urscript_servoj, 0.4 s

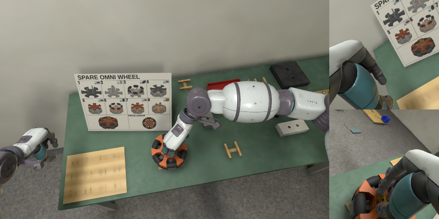R joints 125 37 -93 102 121 -60 -53, 650 31 885, -1 5 -100, -34 94 5, 9, tips 21 39 153, 34 71 154, 8 67 153. L joints 149 73 -109 97 91 -57 12, 781 469 989, 0 0 -100, -97 24 0, 14, tips 21 -34 153, 23 -82 155, 8 -54 93. Torso joints 315. Base. Camera 396 148 1687, 48 -16 -86, -36 -93 -3
servoj([2.1765, 0.6422, -1.6180, 1.7867, 2.1047, -1.0500, -0.9313]) # right
rq_move(235) # right
set_thumb([0.021, 0.039, 0.153]) # right
set_index([0.034, 0.071, 0.154]) # right
set_middle([0.008, 0.067, 0.153]) # right
servoj([2.5974, 1.2756, -1.9039, 1.6988, 1.5819, -0.9892, 0.2011]) # left
rq_move(226) # left
set_thumb([0.021, -0.034, 0.153]) # left
set_index([0.023, -0.082, 0.155]) # left
set_middle([0.008, -0.054, 0.093]) # left
set_torso([0.315])
set_base([0.000, 0.000, 0.0000])

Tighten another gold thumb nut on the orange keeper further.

servoj([2.2354, 0.6955, -1.6970, 1.8952, 1.9428, -0.8523, -0.5632]) # right
rq_move(255) # right
set_thumb([0.024, 0.060, 0.146]) # right
set_index([0.032, 0.061, 0.151]) # right
set_middle([0.008, 0.061, 0.150]) # right
servoj([2.5949, 1.2752, -1.9052, 1.6978, 1.5818, -0.9867, 0.2006]) # left
rq_move(225) # left
set_index([0.023, -0.082, 0.154]) # left
set_torso([0.317])
set_base([0.000, 0.000, 0.0002])
